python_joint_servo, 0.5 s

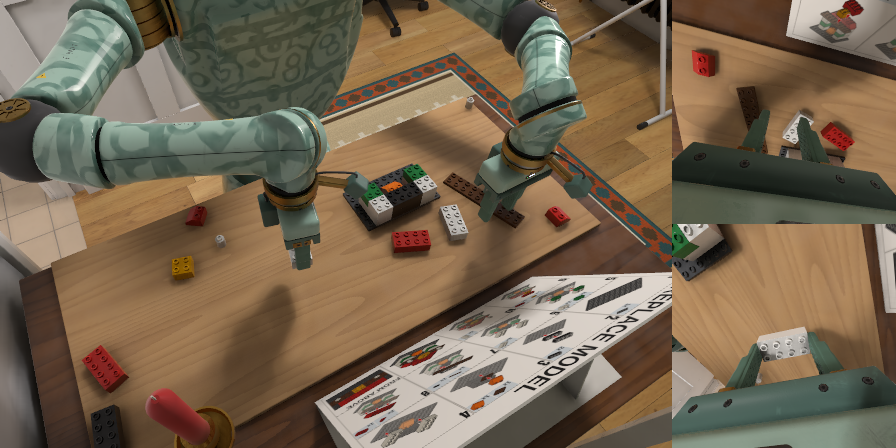R joints 111 38 -94 105 -120 108 -44, 516 -161 891, 0 -1 -100, 97 -24 0, 62. L joints 92 26 -67 79 123 -131 -84, 606 160 874, -1 0 -100, -1 -100 0, 39. Torso joints 200. Base. Camera 864 -292 1470, -50 28 -82, 49 87 0
right.servo_j([1.936, 0.668, -1.633, 1.830, -2.101, 1.894, -0.774])
right.gripper.move(0.062)
left.servo_j([1.604, 0.450, -1.178, 1.372, 2.144, -2.286, -1.465])
left.gripper.move(0.039)
torso.move(0.200)
base.move(0.000, 0.000, 0.000)

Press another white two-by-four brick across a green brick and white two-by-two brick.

right.servo_j([1.926, 0.364, -1.597, 1.788, -2.085, 1.896, -0.663])
right.gripper.move(0.052)
left.servo_j([1.591, 0.441, -1.167, 1.353, 2.109, -2.275, -1.489])
